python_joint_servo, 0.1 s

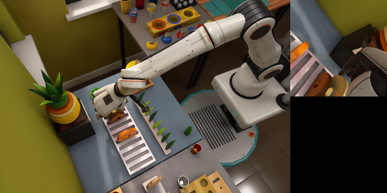R joints 7 31 89 -26 37 -18, 734 -121 87, -16 -32 -93, 98 9 -20, 64, tips 21 8 177, 21 124 178, 9 62 94, -14 58 84, -30 58 76. Torso joints 461. Base. Camera 793 313 982, -22 -43 -88, -92 39 4
arm.servo_j([0.120, 0.537, 1.556, -0.446, 0.645, -0.306])
arm.gripper.move(0.064)
arm.move_thumb(0.021, 0.008, 0.177)
arm.move_index(0.021, 0.124, 0.178)
arm.move_middle(0.009, 0.062, 0.094)
arm.move_ring(-0.014, 0.058, 0.084)
arm.move_little(-0.030, 0.058, 0.076)
torso.move(0.461)
base.move(0.000, 0.000, 0.000)

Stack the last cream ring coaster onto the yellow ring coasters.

arm.servo_j([0.132, 0.507, 1.539, -0.404, 0.691, -0.372])
arm.gripper.move(0.049)
arm.move_thumb(0.023, 0.037, 0.175)
arm.move_index(0.023, 0.095, 0.176)
arm.move_middle(0.009, 0.063, 0.090)
arm.move_ring(-0.015, 0.059, 0.080)
arm.move_little(-0.030, 0.059, 0.073)
